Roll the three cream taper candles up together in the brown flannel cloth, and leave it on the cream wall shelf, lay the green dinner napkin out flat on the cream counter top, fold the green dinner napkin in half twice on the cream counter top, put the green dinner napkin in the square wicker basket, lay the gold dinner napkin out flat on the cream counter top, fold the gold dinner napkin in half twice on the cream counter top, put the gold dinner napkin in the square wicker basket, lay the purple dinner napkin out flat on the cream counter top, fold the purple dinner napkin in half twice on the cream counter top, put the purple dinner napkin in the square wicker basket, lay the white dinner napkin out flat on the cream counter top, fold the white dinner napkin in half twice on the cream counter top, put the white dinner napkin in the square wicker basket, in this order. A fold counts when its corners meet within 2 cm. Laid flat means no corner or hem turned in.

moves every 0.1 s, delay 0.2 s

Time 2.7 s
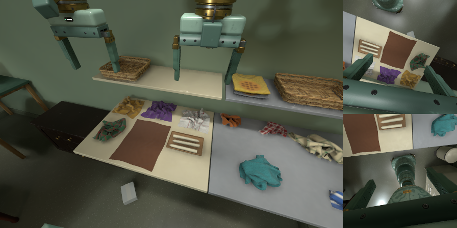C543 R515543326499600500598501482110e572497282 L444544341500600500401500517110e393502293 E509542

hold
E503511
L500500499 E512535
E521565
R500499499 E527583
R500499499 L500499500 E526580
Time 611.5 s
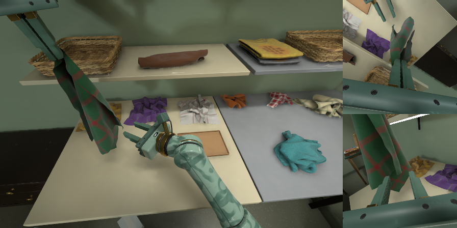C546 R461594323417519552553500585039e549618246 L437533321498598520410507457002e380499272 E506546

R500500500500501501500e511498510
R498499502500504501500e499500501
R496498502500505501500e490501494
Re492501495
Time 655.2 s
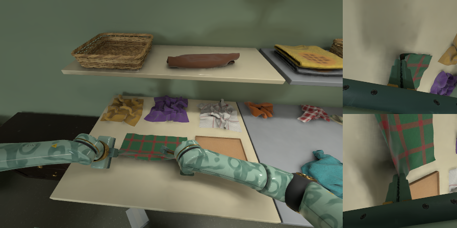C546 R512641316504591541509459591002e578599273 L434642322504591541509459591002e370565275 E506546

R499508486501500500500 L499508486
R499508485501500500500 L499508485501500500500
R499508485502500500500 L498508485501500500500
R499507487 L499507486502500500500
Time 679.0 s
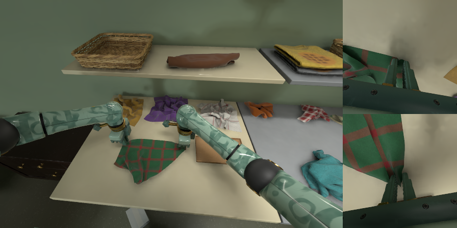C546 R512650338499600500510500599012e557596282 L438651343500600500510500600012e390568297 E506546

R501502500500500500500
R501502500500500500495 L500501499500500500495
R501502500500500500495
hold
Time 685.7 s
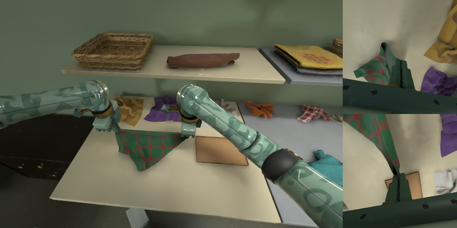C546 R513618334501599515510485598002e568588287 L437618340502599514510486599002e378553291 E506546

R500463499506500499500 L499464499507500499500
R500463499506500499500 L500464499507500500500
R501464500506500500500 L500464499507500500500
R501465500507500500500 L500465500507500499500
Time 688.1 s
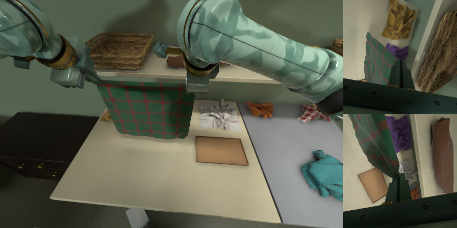C546 R513562339506582557509443581002e578541299 L438563345506582556508443582002e372536283 E506546

hold
L500499499501500500500
hold
hold
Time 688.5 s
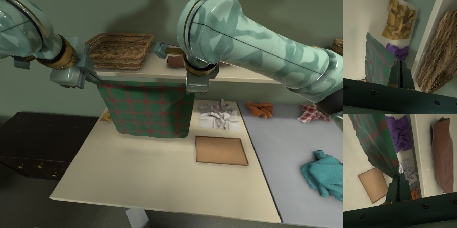C546 R513562339506582557509443581002e578541299 L438563345506582556508443582002e372536283 E506546

R501501502502500499500 L500501503502500500500
R501502506504500499500 L500503507503500500500
R501505511505500500500 L501505511505500500500
R501507514505500500500 L501506513506500500500
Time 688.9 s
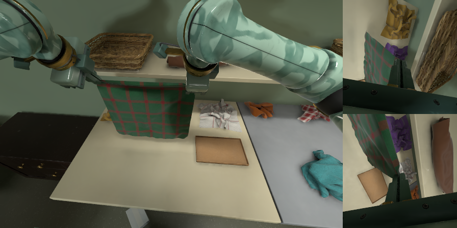C546 R514562339506581558508442581002e578541299 L438563345506581558508442581002e372536283 E506546

R502507514506500499500 L501507514506500499500
R502507513507500499500 L501507513507500499500
R501507512508500500500 L501507512508499499500
R501507511508500500500e498521498 L501507511508499499500
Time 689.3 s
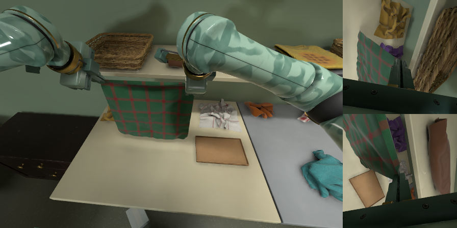C546 R514565345507577564508436576002e577548299 L438566351507577563508436577002e372539284 E506546

R501507510508500499500e499521497 L501507511509500499500e498505498
R501507510509500499500 L501507511509500500500
R501507510510500499500 L501506510509500499500
R501507510510500499500 L501507509509500499500
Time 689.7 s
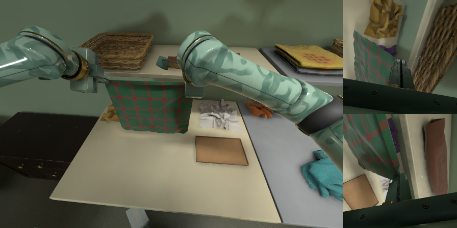C546 R515568350507569572507428569002e577556298 L439569356507569572506428569002e372542284 E506546

R501508508509500500500 L500508508510500499500
R501508507508500500500 L500508507509500499500
R501508505508500499500 L501508505508500499500
R501508503507500499500 L501508503507500500500
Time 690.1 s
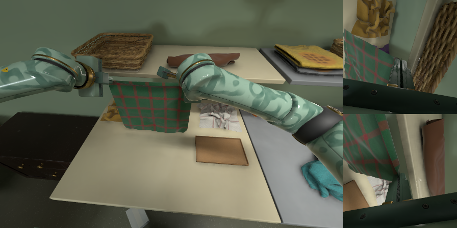C546 R515572354508558581506419558002e577562296 L439572361508559581505419558002e371546283 E506546

R500510499503500500500 L500510499
R500511495499500500500 L499511495499500500500
R499512492497500500500 L499512492497500500500
R499513490496500501500 L499514490496500500500
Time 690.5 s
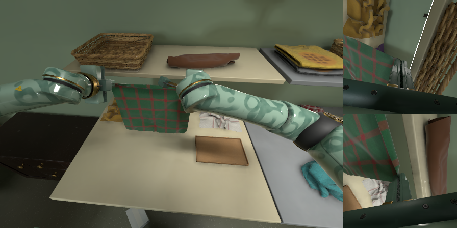C546 R515576356509551585505414551002e579566295 L439576362508551586505414551002e371549282 E506546

R499515486494500501500 L499516487494500501500
R500516483491500500500 L499516483491500501500
R499518479489500500500 L498517479489500501500
R498519476488500501500 L498518476488500501500
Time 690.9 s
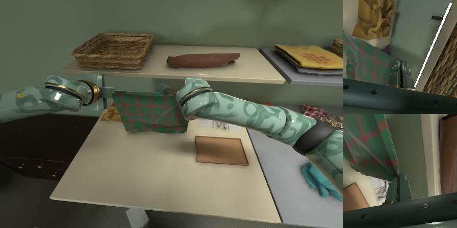C546 R515582352508557582506417556002e579569293 L439583358508556582505417556002e370550281 E506546

R498519474488500501500 L498520474487500501500
R498520474488501501500 L497521474487500501500
R498521474488501501500 L497522474488500501500
R498522474487500501500 L497522475488500502500
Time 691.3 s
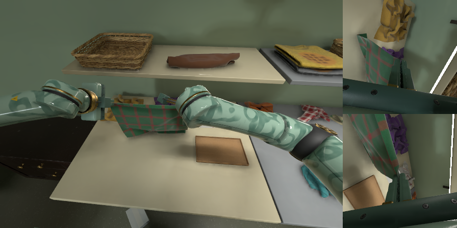C546 R514590342507570572507428569002e578573292 L438591348507570571507428569002e369550279 E506546

R499523475487500500500 L498523475488500502500
R499524475488500500500 L498524475488500501500
R498524474488500501500 L498524474488500501500
R498524473488500501500 L497524473488500501500
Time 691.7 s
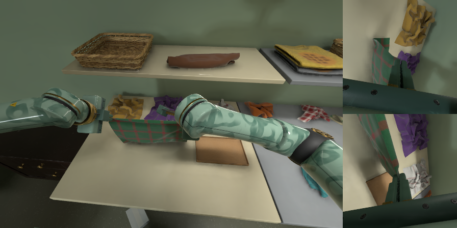C546 R513600331506582558508442581002e578575291 L437600337506581558508442581002e368550277 E506546

R498524473488500501500 L497525473488500501500
R498524473489500501500e500513493 L498525473488500501500
R498525473489500501500e500515491 L498524474489500501500
R499524473490500501500e500513491 L498524473490500501500
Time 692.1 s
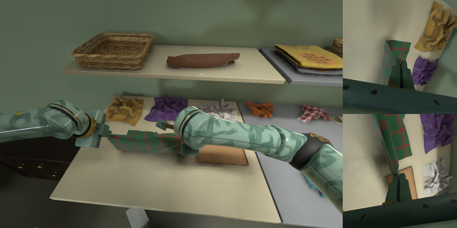C546 R511610320504590543509457590002e579578289 L436611326505590543509457590002e367552275 E506546

R499524473491500500500e500513491 L498525473491500501500
R498525472491500500500 L497525472491500501500
R497525473490500501500 L497524473491500501500
R498523473491500501500 L498524473491500501500
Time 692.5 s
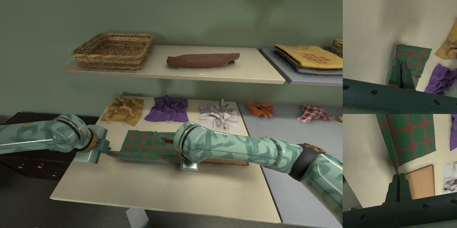C546 R510621308503596529509471595002e579585285 L435622314503596529509471595002e367555274 E506546

R499521475492500501500 L498521475492500501500
R499519477492500500500 L498519477492500501500
R498516479494500500500e499512490 L498516479494500501500e501502500
R498513481496500500500e499512490 L498514481495500501500
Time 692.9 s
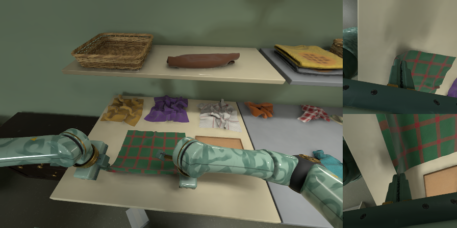C546 R509632297501599516510484598002e579591281 L433632303502599516510484598002e367558273 E506546

R499511482496500500500 L498511483496500500500
R499511483496500500500 L498511483497500500500
R499510486497500501500 L499510486497500500500
R499510488 L499510488
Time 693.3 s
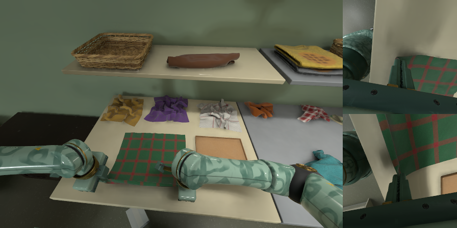C546 R508638288501600508510491599002e578595277 L433639294501600508510492599002e367559272 E506546

R500511490499500500500 L499511490
R500512491 L499512491499500500500
R500510494 L499510494
R500508496 L500508495
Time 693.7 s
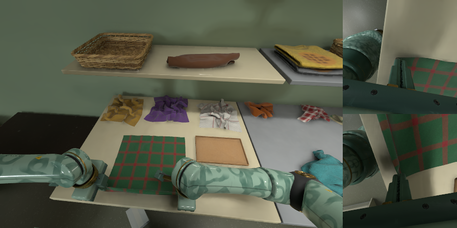C546 R508643283500600506510494599002e578599273 L432643289501600506510494599002e367561271 E506546

R500504498
hold
hold
hold
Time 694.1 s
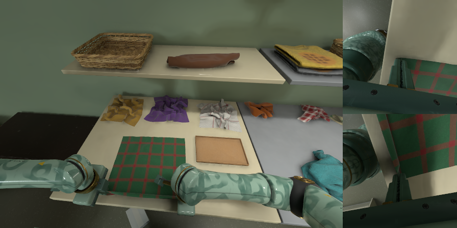C546 R508647281500600505510495599002e578601271 L432647287501600505510495599002e367563271 E506546

R500500499500500500516 L499500500500500501516
hold
L500500499500500500500
hold
R500499499500500500517 L500499499500500500518
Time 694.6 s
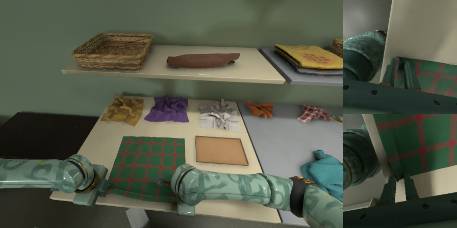C546 R508647281500600505510495599018e578601271 L432647287500600505510495599018e367563271 E506546

L500499499
R500498498 L500499498
R500497497 L500497497
R500492498500500500505 L500491498500500500504
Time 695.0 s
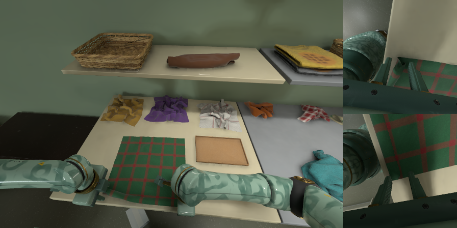C546 R508646281500600505510495599035e578601271 L432647287500600505510495599036e367563271 E506546

R500484499 L500484499
R500479500e498490512 L500479499
R500479500e498489512 L500479501
R500485503e499491510 L500485504
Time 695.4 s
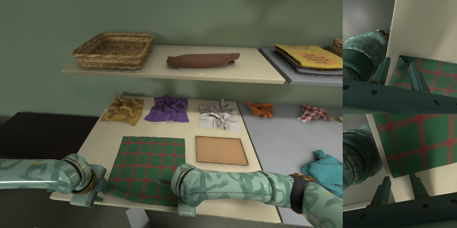C546 R508643280500600505510495599040e578599273 L432643286500600505510495599040e366561270 E506546

R501492508499500500500e500494506 L501493507
R501498516e501497503 L501497514499499500503
R502500526499499500500e500497503 L501499522498499500500
R502500533498498500500e499497504 L501499528498499500500
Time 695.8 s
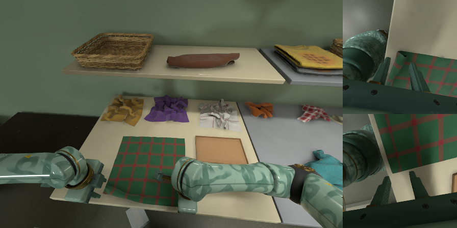C546 R508636281500600505510495599040e578595277 L432637288500600505510495599040e365558270 E506546

R502499536e497496504 L501499533499499500500
R501499536499499500500e495496504 L502499533499499500500
R501500534499499500500e494497505 L502499530499499500500
R502500528499499500500e495498505 L501499525499499500500
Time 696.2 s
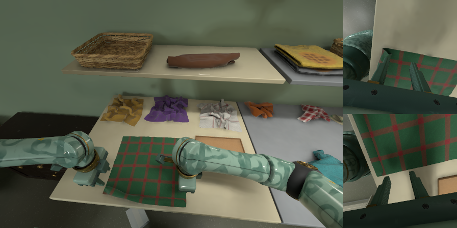C546 R509636295500600502508498600040e578594279 L432636299500600502508498600043e368558275 E506546

R501499520499499500500 L500499518499499500500
R501499511 L501499511
hold
R500500500
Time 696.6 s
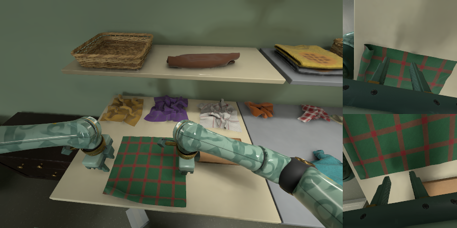C546 R509636307500600499507500600040e575592281 L433636310500600500507500600043e371559280 E506546

hold
hold
hold
R500504500 L500505499
R500510501 L499511499500499500500
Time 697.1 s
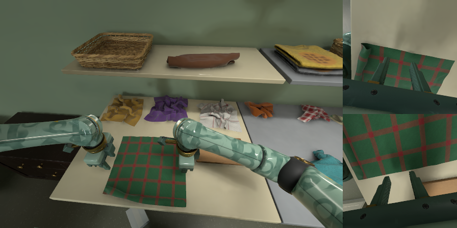C546 R509636308500600500507500600040e575592281 L433636311500600500507500600043e372559281 E506546

R500517501 L499517500
R500521502 L500520500500499500500
R500521501 L500520500
R500518501 L500518500500499500500
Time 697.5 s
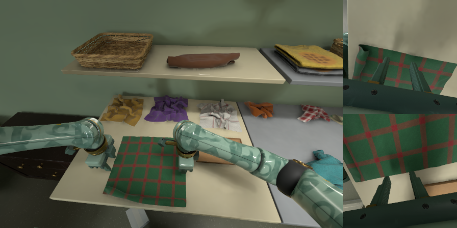C546 R509640308500600500507500600040e574594279 L433641311500600500506500600043e372561281 E506546

R500513500 L500514500
R500510500 L500510500
R500507500 L500506500
R500504500 L501504500
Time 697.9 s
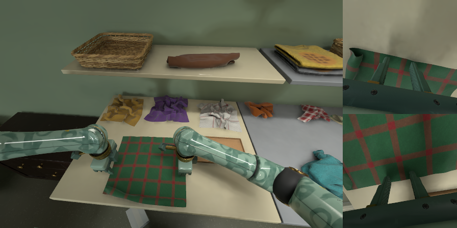C546 R509648309500600500507500600040e573598276 L433649311500600500505500600043e374564282 E506546

R500502500
L500502499500500500497
L500502500500500500496
R500501499500500500494 L500502500500500500493
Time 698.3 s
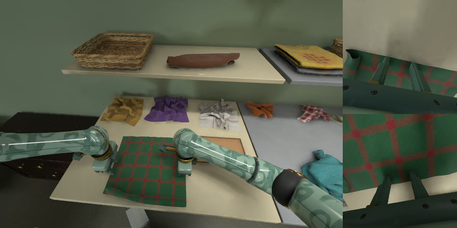C546 R509650309500600500507500600040e573599276 L433650312500600500505500600043e375565282 E506546

hold
hold
hold
R501501500500500500495 L500502500500500500496
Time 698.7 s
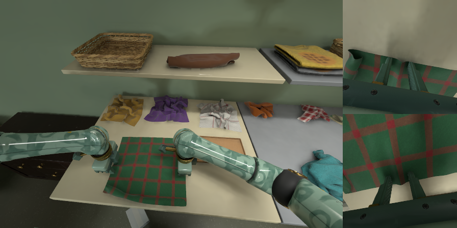C546 R509650309500600500506500600034e573599275 L433650311500600500505500600034e375565282 E506546

hold
hold
hold
R500501500500500500494 L500502500501500500493
hold
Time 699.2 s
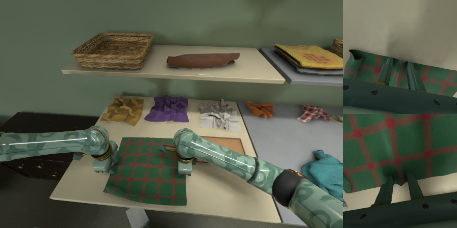C546 R509650309500600500506500600030e573599275 L433650311500600499505501600030e375565282 E506546

L500502500500500500500
hold
R500501500500500500494 L500502500500500500495
hold
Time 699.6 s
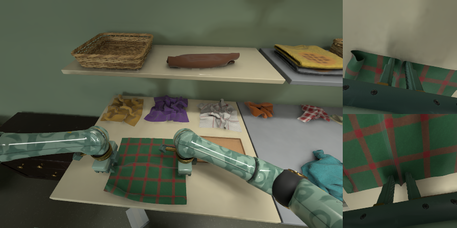C546 R509650309500600500506500600024e573599275 L433650311500600500505500600023e375565282 E506546

hold
hold
R500501500500500500495 L500502500500500500494
hold
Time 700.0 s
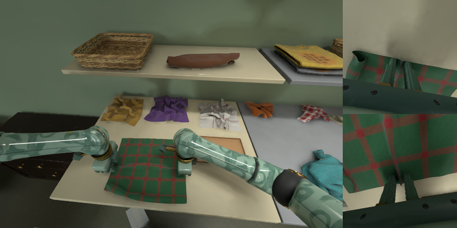C546 R509650309500600500506500600018e573599275 L433650311500600500505500600019e375565282 E506546

hold
hold
R501501499500500500496 L499502500500500500496
hold
hold
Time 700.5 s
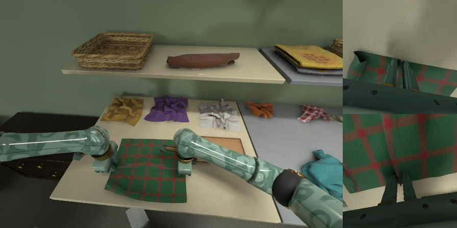C546 R509650309500600500506500600013e573599275 L433650311500600500505500600013e375565282 E506546

R500501500
R500501500499501500495 L500502500500500500495
hold
R500501500500500500500
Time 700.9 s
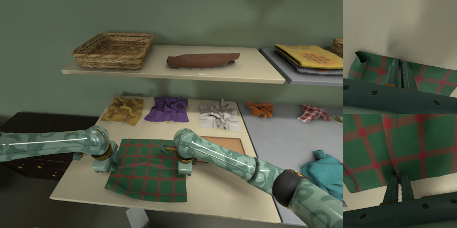C546 R509650309500600500506500600002e573599275 L433650312500600500505500600002e375565282 E506546

hold
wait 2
R501497499 L499498500
R501492499 L499493500
R501485499e501496503 L499485501500501500500
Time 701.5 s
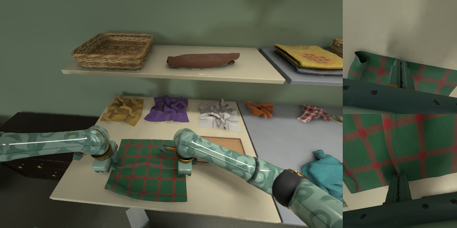C546 R509650309500600500507500600002e573599275 L433650311500600500505500600002e375565282 E506546

R501480499 L499479500
R501477499 L499477501500501500500
R501477499 L500477501500501500500
R501477501 L500477503501501500500
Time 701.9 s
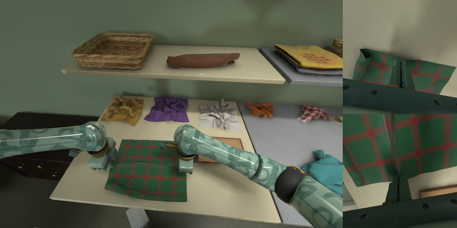C546 R510643309500600500507500600002e574597277 L432644312500600500506500600002e373563282 E506546

R501477503501500499500 L500477505502501500500
R502477505502501499500 L501477508502501500500
R502476507503501500500 L501475510502501500500
R502475509503501500500e501486510 L501475512503501500500
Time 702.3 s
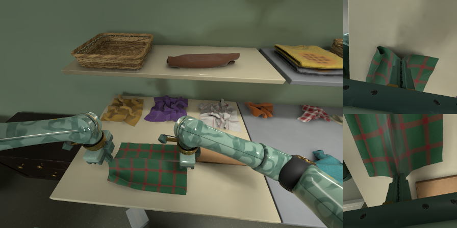C546 R510633310500600502507498600002e576591282 L433634314500600502507498600002e371558281 E506546

R501475511503501500500 L502475513503501500500
R501477512503501500500 L502476514503501500500
R502478513503501499500 L502478515503501500500e501488505
R502481513503501499500 L502481515503501500500e503490506
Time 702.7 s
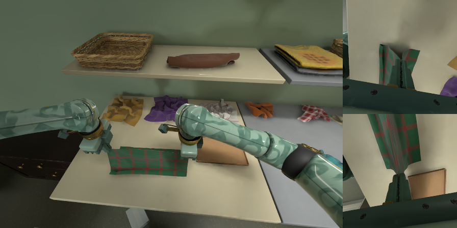C546 R511622314500600506509494599002e577585286 L433623319501600506509494599002e371555281 E506546

R502485513503501500500 L502484516503501500500
R502487515503501500500 L502487517504500500500
R502488517504500500500 L503489518505500499500
R502490520505500500500 L503490520506500499500
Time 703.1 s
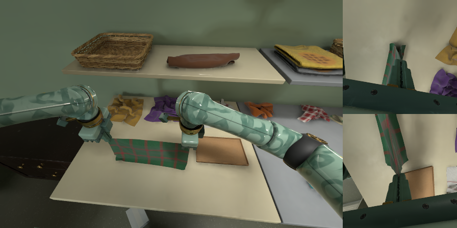C546 R512615320501599510510489599002e577578290 L434616326501599510510490599002e372551284 E506546

R503491522506500499500 L503490522506500500500
R503491523506500499500e495501501 L503490523505500500500
R503491523506500500500 L503491523505500499500
R502493521505500500500 L503493521506500499500
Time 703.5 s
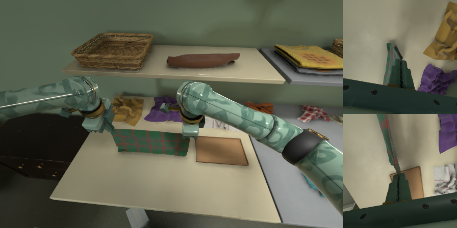C546 R513611329502598518510482598002e576576292 L436611335501598518510482598002e374550286 E506546

R502494518505500499500 L503494518506500500500
R502496514505500499500 L502496513504500500500
R501497509504500500500 L501497508503500499500
hold
